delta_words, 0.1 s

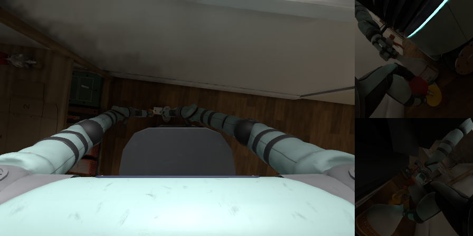R -64 815 20, -27 96 6, -96 -27 1, 25, tips 14 19 104, 18 56 105, 4 58 105. L -201 880 21, 12 99 7, -99 12 -2, 44, tips 13 -11 105, 17 -68 105, 3 -68 106. Base. Head 0 62. Camera 1038, 0 100 -1, 100 0 0

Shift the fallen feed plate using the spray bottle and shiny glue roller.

R left 1 up 1 away 1 ccw 1 tipleft 1 close 15t503533486i498480492m500487494 L right 1 up 1 tipaway 0 close 15t503463488i500524494m502514497 B500500500
